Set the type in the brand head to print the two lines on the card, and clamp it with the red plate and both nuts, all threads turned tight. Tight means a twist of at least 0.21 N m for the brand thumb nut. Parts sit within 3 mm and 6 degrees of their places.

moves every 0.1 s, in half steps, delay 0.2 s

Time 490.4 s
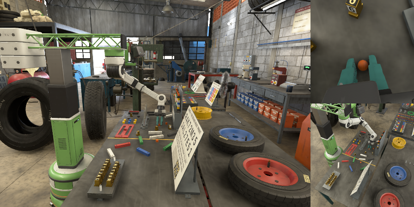C514 R511638625491589455402500520032e448554685

hold
R499488498
R498472501500498500500
R493448508502490499500e482464518
R485426514504478498500e461448526
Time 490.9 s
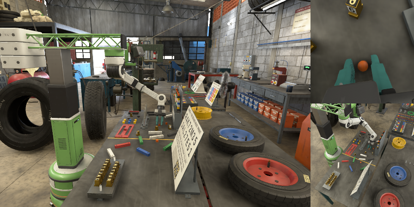C514 R510637625491589455402500519032e447552686

R468406531506454499500e424424535
R455394549510430502500
R443392561513416503500
R436398565513408505500
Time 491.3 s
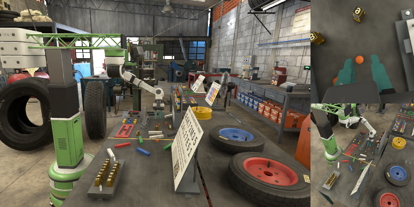C514 R506620631503591458400500494032e432536693

R434410566511408508500
R435426563509410509500e401400484
R434448566508408512500e415408477
R429466568507406514500
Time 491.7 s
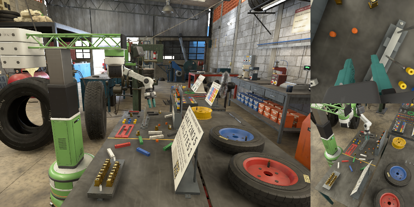C514 R492599644522594476425500433032e406514693

R425490570505404515500
R424508568503404514500
R427528565500408513500e449494478
R428544562498410514500
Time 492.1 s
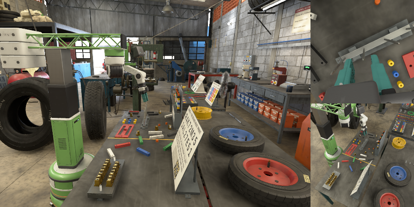C514 R477593659522597497486500401032e390504687

R426562563496408515500
R424574562494406514500
R424580562490404512500e458554483
R426578559489406510500
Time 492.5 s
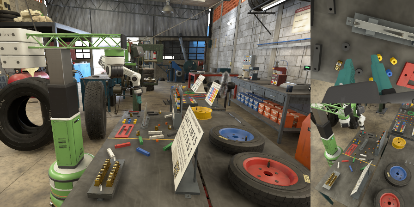C514 R461604673511599506552500415032e381511683

R435570550491420509500
R450560538492438506500
R469546522495462503500
R486532512498480501500
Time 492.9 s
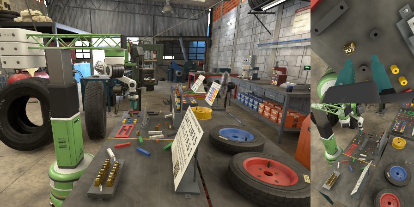C514 R446620684501600502593500463032e373522679

R495516504500492500500
R498504501
hold
hold
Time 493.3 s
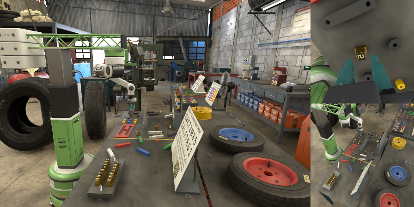C514 R443626687500600500597500476032e372526678

R500514500
R498530501
R498536501
R500532500500498500468
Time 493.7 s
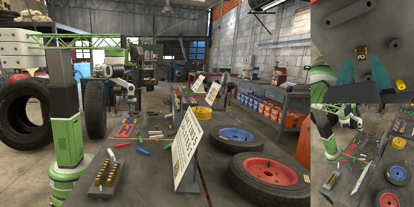C514 R443628687500600500597500476032e372528678

R500522500
R500512500500500500500
R500506500
hold
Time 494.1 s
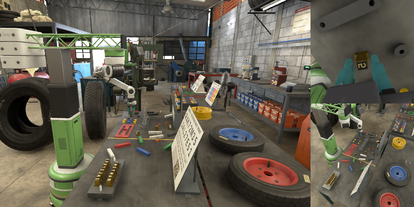C514 R443634687500600500597500477029e373532678

hold
hold
hold
R500490500e504490503
R499478498e499476503
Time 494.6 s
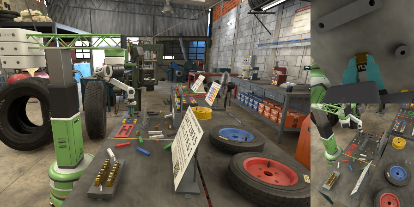C514 R443635687500600500597500477017e373532678

R501458493500504500500
R503444483500508500500
R506448462500518500500
R507462437500528500500
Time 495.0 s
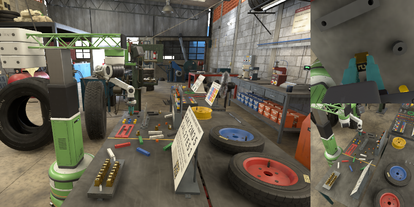C514 R443629686500600500597500475017e372525678

R511476410500540500500
R513486395500548500500
R515492390498550501500e534500523
R513494395498548501500e542508526
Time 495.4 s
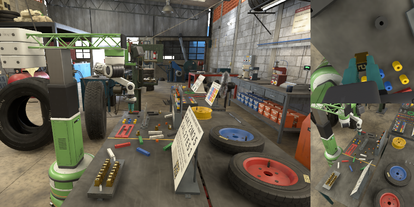C514 R445621670500600501588500452017e374522679

R509494424500536500500e537510520
R506496453500522500500
R503498479
hold
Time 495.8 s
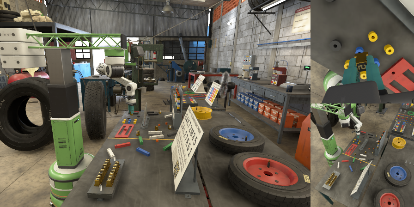C514 R447620652500600501570500428017e381524684

hold
hold
B499498500
B496490500
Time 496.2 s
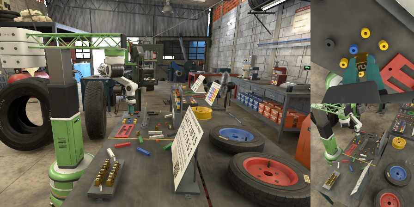C514 R447620650500600500568500427017e382524684

B493479500
B491469500
B489462500
B487457500
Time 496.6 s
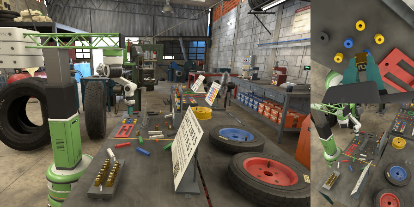C514 R444620641500600500568500427017e378524675

B486455500
B487457500
B489461500
B490468500
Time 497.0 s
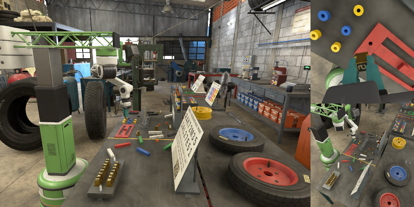C514 R437620622500600500568500427017e372524656

B493478500
B497489500
hold
hold
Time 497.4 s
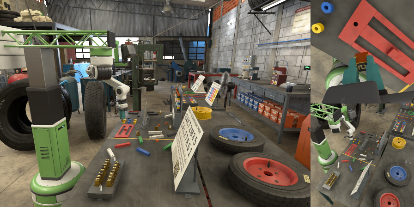C514 R434620613500600500568500427017e368524647

hold
R500498500
hold
hold
R509498487500510500500
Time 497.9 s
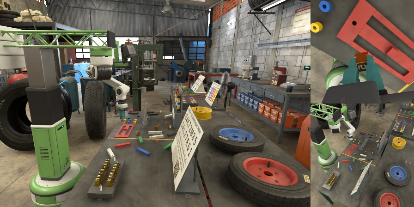C514 R434620613500600500568500427017e368524646

R519496471500522500500
R534496452500536500500
R544494436500544500500
R555494426500546500500
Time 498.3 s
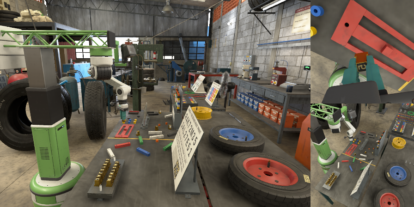C514 R438620607500600500556500417017e376526650

R560494422500544500500
R556494419500540500500
R551494417500536500500
R543496414500530500500
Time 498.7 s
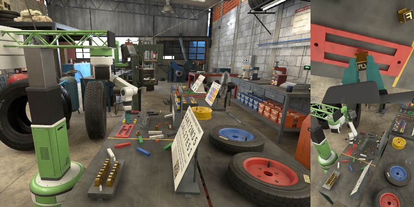C514 R450619591500600500526500404017e404537656

R536496411499528498500
R526496412499526498500
R517496412500526500500e621550452
R506496408500526500500e621550438
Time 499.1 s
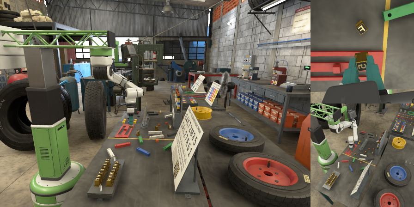C514 R458618572500600500505500400017e432549650

R500496404500528500500
R494496401500530500500
R490496398500532500500
R485496392500538500500
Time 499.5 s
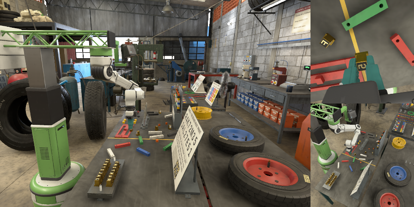C514 R458617552500600500484500401017e457561634

R483496388497542499500
R482494386497546499500
R481492384500552500500e579516352
R485492378500558500500e571502345
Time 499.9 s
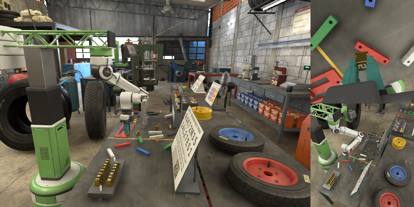C514 R455616528500600500455500411017e477570607

R488494372500562500500e562486345
R494492369500566500500e564450344
R497492368498570501500e549438351
R502490368497572499500e526448362
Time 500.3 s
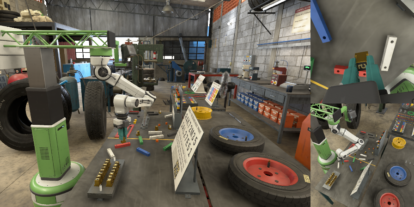C514 R452615501500600501420501440017e492566572

R504492371497570499500e510458375
R504496386498562501500
R506500408498552501500
R508504438497536499500
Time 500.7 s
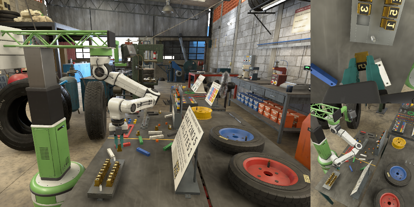C514 R452614474500600501401500486017e495557545

R507508465497520499500
R506506486
R503502496500502500500
hold
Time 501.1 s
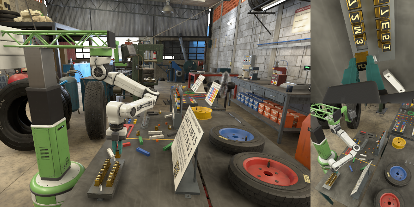C514 R453615465500600500400500504017e493555537

hold
hold
R500498500
R501498497
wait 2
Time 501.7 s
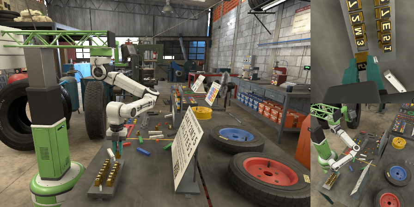C514 R453615465500600500400500504017e493555537

hold
R500500500
R500504500
R500514500
R499524498
R499532498
